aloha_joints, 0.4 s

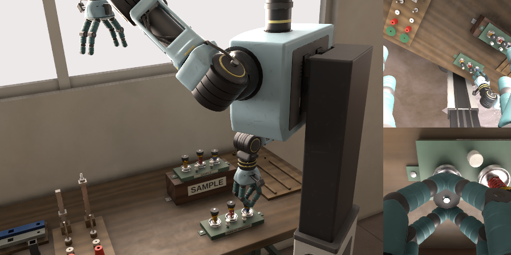R joints 5 37 -74 119 14 -85 15, 182 -90 71, 0 0 -100, 49 87 0, 0, tips 19 -4 130, 19 3 130, -19 4 130, -19 -3 130. L joints 131 5 -128 43 -40 101 -62, 559 115 606, 0 0 -100, 0 -100 0, 112, tips 19 66 131, 19 -66 131, -19 -66 131, -19 66 131. Torso joints 832. Base. Camera -323 847 777, 57 -73 -37, -80 -59 -5
[2.287, 0.089, -2.242, 0.744, -0.694, 1.767, -1.080, 1.00, 0.019, 0.066, 0.131, 0.019, -0.066, 0.131, -0.019, -0.066, 0.131, -0.019, 0.066, 0.131, 0.085, 0.640, -1.290, 2.082, 0.246, -1.487, 0.262, 0.00, 0.019, -0.004, 0.130, 0.019, 0.003, 0.130, -0.019, 0.004, 0.130, -0.019, -0.003, 0.130, 0.832, 0.000, 0.000, 0.000]

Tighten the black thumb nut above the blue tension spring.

[2.287, 0.089, -2.242, 0.742, -0.694, 1.768, -1.081, 1.00, 0.019, 0.066, 0.131, 0.019, -0.066, 0.131, -0.019, -0.066, 0.131, -0.019, 0.066, 0.131, -0.015, 0.613, -1.191, 2.087, 0.194, -1.510, 0.626, 0.00, 0.018, 0.007, 0.124, 0.019, -0.013, 0.121, -0.019, -0.013, 0.121, -0.019, 0.013, 0.121, 0.832, 0.000, 0.000, 0.000]
